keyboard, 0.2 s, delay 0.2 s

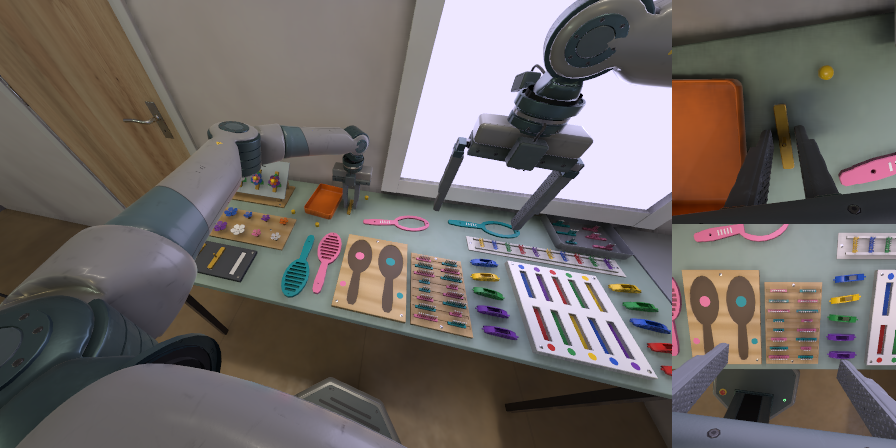R 267 300 304, 0 100 0, 93 0 -36, 128. L 54 586 636, 0 100 0, 97 0 -22, 26. Base. Camera 595, 0 74 67, 100 0 0

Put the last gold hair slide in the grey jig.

L> r5 x16
